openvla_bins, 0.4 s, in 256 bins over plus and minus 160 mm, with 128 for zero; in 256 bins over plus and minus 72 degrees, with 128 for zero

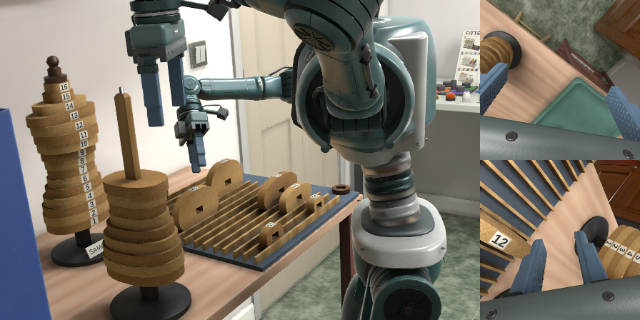R -103 12 1486, 17 93 -32, 37 -36 -86, 33. L -104 -76 865, 8 95 31, -16 32 -94, 110. Base. Camera 654, -8 -95 -31

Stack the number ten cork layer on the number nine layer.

141 124 173 151 110 125 76 128 128 128 128 128 128 255 128 128 128
